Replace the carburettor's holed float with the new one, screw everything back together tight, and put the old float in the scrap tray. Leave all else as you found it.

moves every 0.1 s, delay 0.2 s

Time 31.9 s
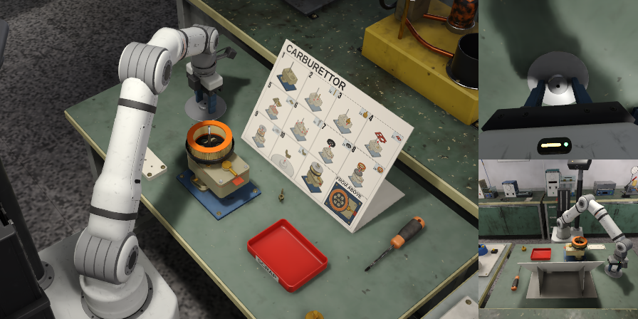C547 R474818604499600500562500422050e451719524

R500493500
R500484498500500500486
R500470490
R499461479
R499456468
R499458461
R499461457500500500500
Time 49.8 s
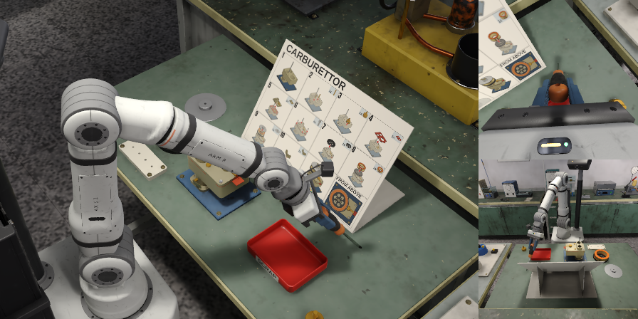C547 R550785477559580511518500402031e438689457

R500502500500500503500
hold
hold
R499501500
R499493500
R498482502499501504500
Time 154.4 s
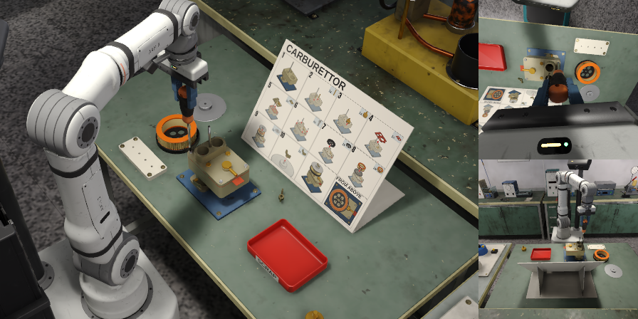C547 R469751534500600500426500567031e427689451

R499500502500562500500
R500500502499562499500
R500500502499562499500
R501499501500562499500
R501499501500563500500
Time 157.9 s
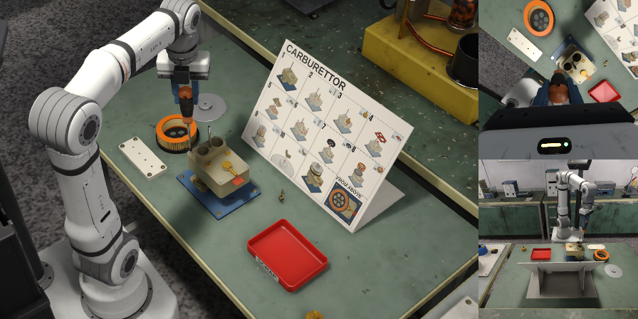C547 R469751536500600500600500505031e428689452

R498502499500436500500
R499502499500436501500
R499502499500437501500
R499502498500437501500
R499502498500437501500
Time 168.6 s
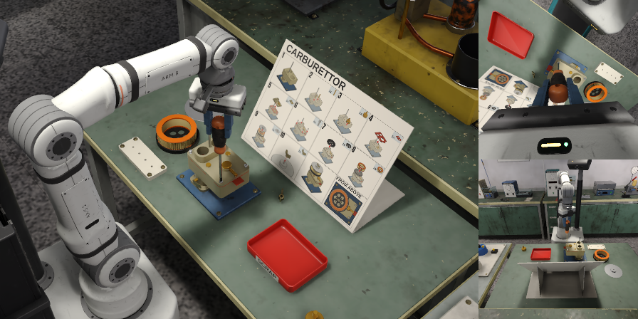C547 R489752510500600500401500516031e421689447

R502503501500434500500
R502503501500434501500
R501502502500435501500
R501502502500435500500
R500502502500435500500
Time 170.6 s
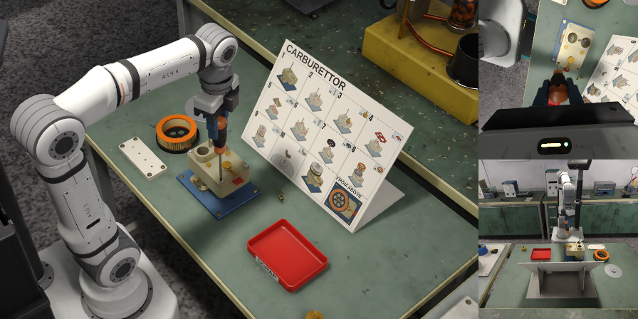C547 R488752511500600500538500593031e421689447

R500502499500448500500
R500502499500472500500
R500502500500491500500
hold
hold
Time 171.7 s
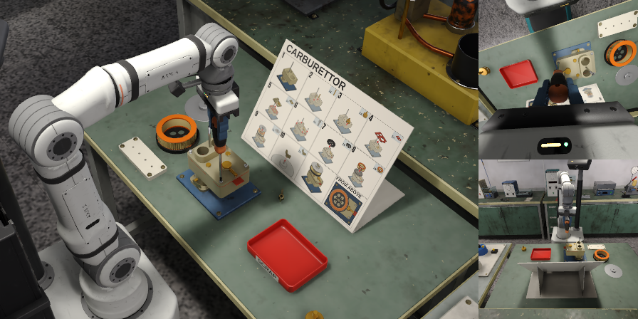C547 R488751511500600500460500591031e420689447

R501500502500562499500
R501500502500562499500
R501500501500562500500
R501499501499563500500
R502500501499563500500
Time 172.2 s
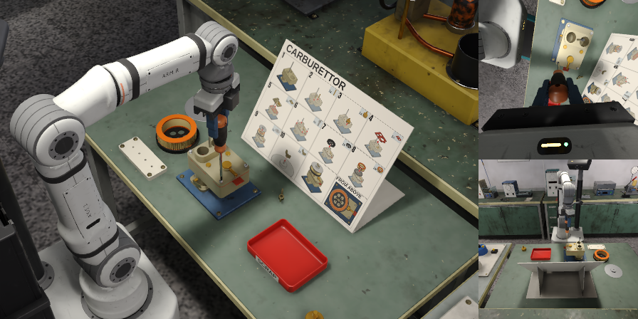C547 R488751512500600500559500581031e421689447

R501500501499562499500
R502500500500562499500
R502499500500562500500
R502499499500563500500
R502500499500563500500
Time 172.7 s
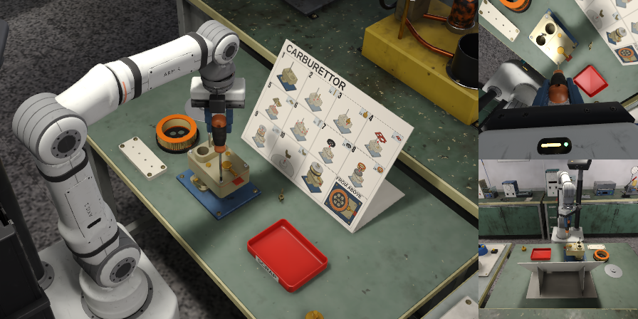C547 R489751512500600500599500486031e422689448

R501500498500562499500
R501499498500562499500
R501499498499562500500
R500500498500563500500
R500500498500563500500
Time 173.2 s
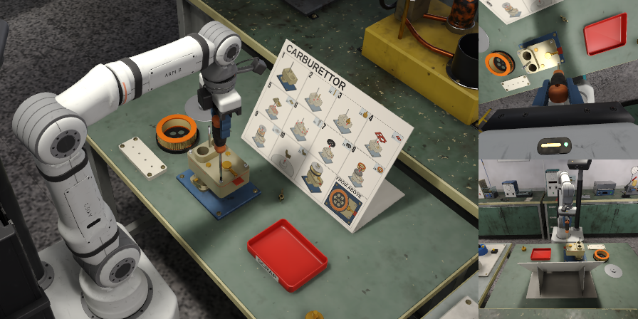C547 R490751511500600500535500406031e422689448

R499499498500562499500
R499499499499562500500
R499501499499558500500
R499504499500539500500
R500506499500512499500
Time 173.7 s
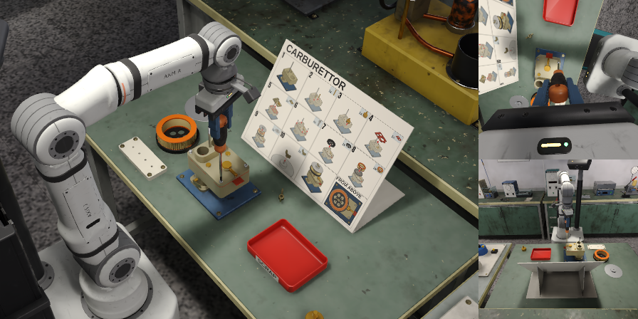C547 R490751511500600500434500425031e421689448

R500504500500479500500
R501502501500454500500
R501502502500440501500
R501502502500437501500
R501502502500437501500
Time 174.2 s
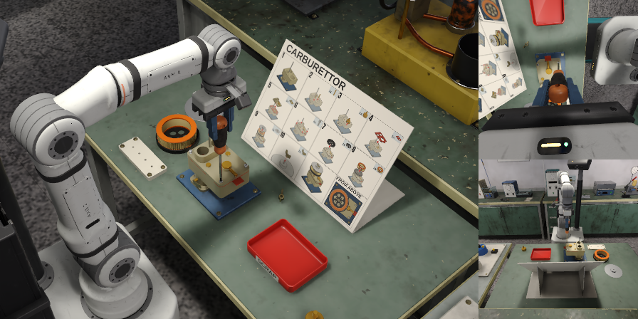C547 R489752511500600500430500428031e421689448

R500502502500437500500
R499502502500436500500
R499502502500436500500
R499502502500436501500
R499502501500437501500
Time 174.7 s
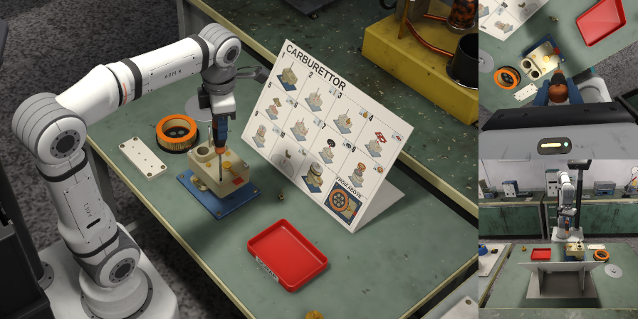C547 R489752511500600500530500405031e422689448

R499502501500437500500
R498502501500437500500
R498502500500436500500
R498502500500436500500
R499502499500436501500
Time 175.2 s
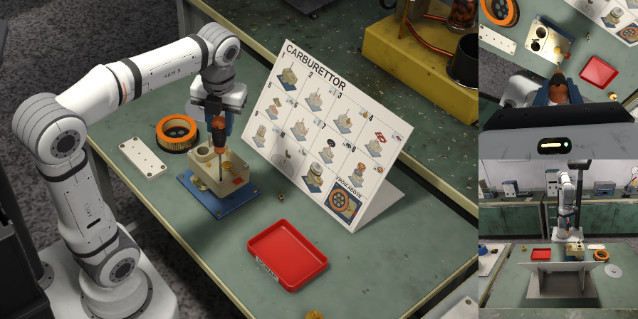C547 R489752512500600500598500481031e422689448

R499502499500437501500
R499502499500437501500
R499502498501436500500
R499502498500436500500
R500502498500437501500
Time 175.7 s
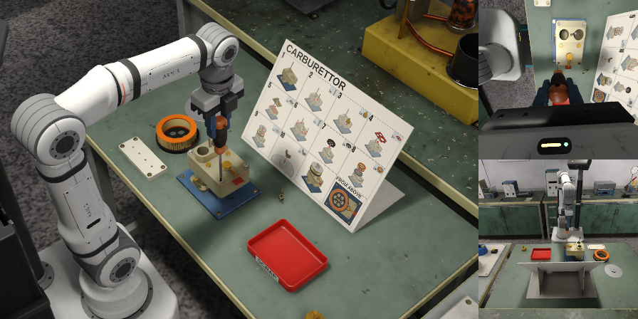C547 R488752512500600500563500577031e421689448

R500502499500437501500
R501502498500440501500
R500502499500460500500
R500502500500483500500
R500502500500496500500
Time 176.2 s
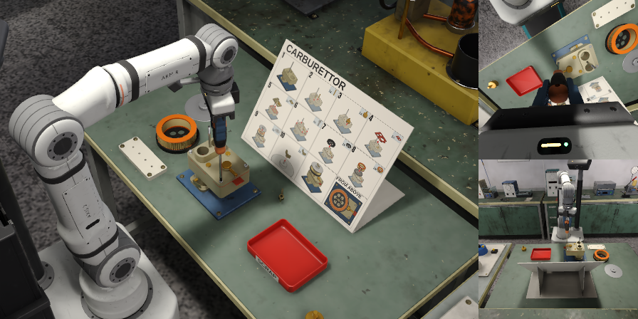C547 R488752511500600500463500593031e421689447

hold
hold
R500499500
R500496501500503500500
R500495501500524500500
R499497502500546500500
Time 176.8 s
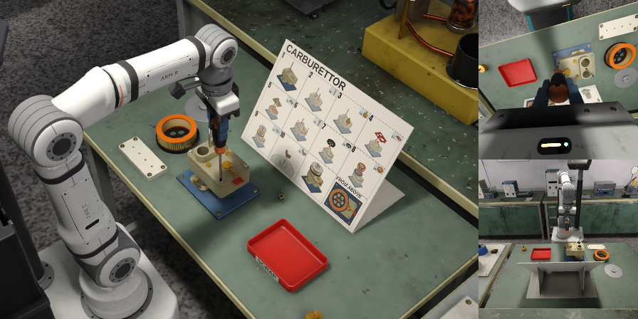C547 R488752510500600500449500586031e420689447

R500499502499559500500
R500500502499562500500
R500500502499562500500
R500500501500562499500
R501500501500562499500
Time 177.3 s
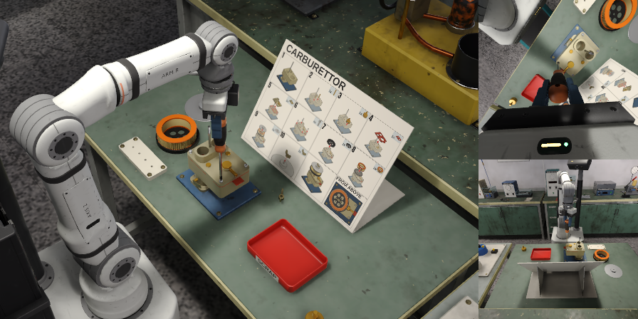C547 R488751511500600500520500598031e421689447

R502500501500563500500
R502500501500563500500
R502500501499562500500
R501499500499562500500
R502499500500562500500
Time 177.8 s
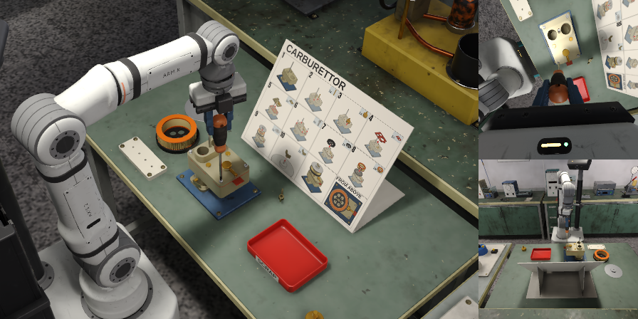C547 R489751512500600500596500528031e421689448

R502499500500563499500
R502500499499563499500
R501500499499562500500
R501500498500562500500
R501499498500562499500
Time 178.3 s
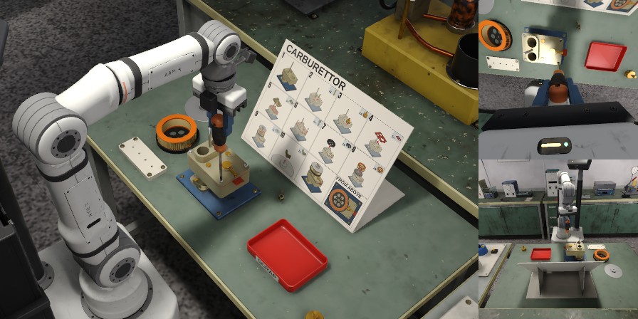C547 R489751512500600500570500429031e422689448

R500499498500563499500
R500500498500562499500
R499500498500562500500
R499500498500562500500
R499500499500559500500
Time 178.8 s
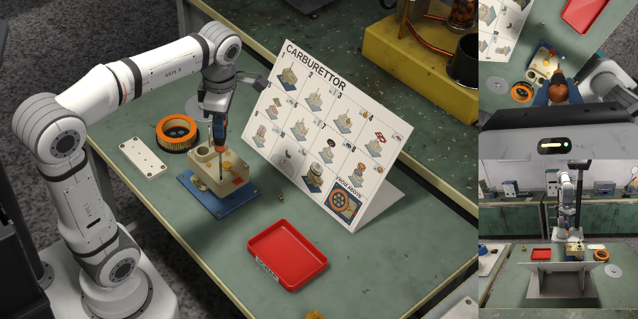C547 R490751511500600500471500404031e421689448

R499503499500539500500
R500505499500512500500
R501505500500479500500
R501502501500454500500
R501502502500440500500
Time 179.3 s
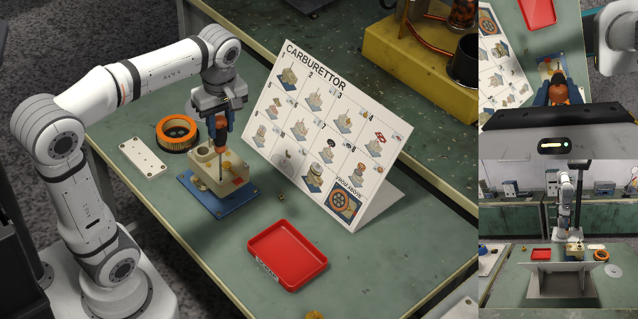C547 R489752510500600500413500451031e421689448

R501502502500437501500
R501502502500437501500
R500502502500437500500
R499502502500437500500
R499502502500436500500
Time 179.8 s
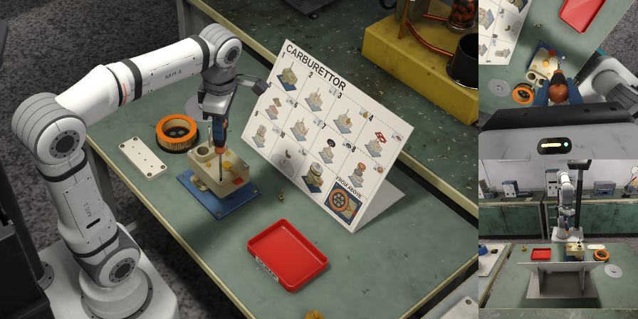C547 R490752511500600500487500401031e422689448

R499502502500436501500
R499502502500436501500
R498502501500437500500
R498502501500437500500
R498502500500437500500
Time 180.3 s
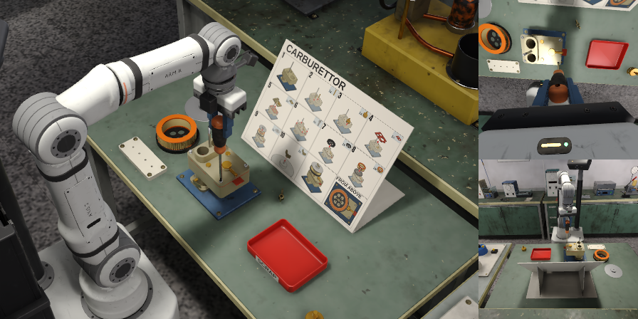C547 R489752512500600500581500442031e422689448

R499502500500436501500
R499502499500436501500
R499502499501436501500
R498502499501437500500
R499502499500437500500
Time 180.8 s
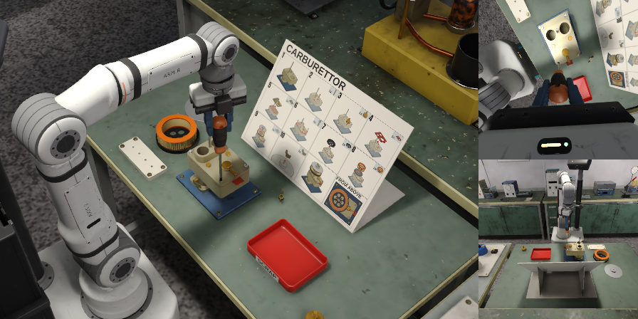C547 R488752512500600500590500544031e422689448

R499502499500437500500
R500502498500436501500
R500502498501436501500
R501502498501440501500
R501502499500461501500
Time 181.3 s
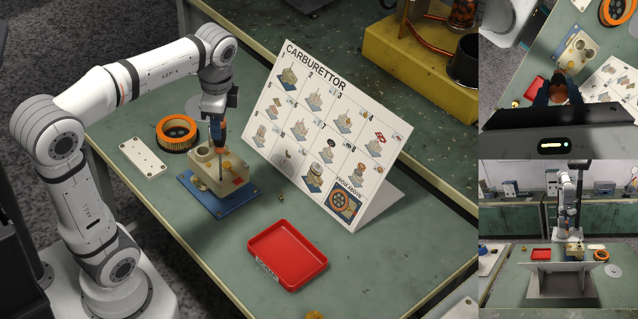C547 R488752511500600500504500600031e421689447

R500502500500483500500
hold
hold
hold
R500499500
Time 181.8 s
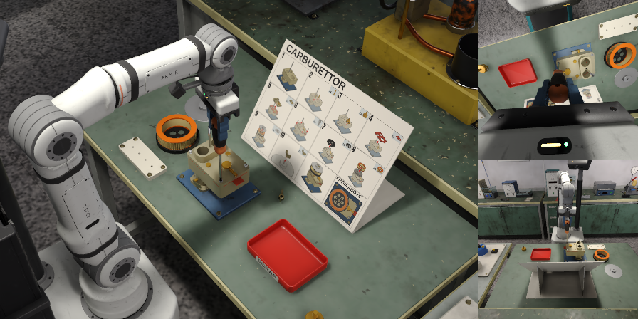C547 R488752511500600500450500586031e420689447

R500496500500503500500
R500495501500523500500
R500497502500546500500
R500500502499559500500
R500500502499562500500
R500499502500562500500
